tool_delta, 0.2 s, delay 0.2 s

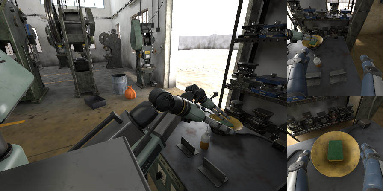R 459 421 735, 77 64 5, 7 0 -100, 126, tips 0 -74 146, 12 74 147, -12 74 147. L 255 277 432, 85 47 24, 27 0 -96, 126, tips 0 75 146, 12 -74 147, -12 -75 147. Camera 540, -1 37 93, 100 3 0

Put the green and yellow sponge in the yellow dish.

R518500447500500500500t500499499i500500500m500500500 L500500500500500500499t500500500i500500500m500500500
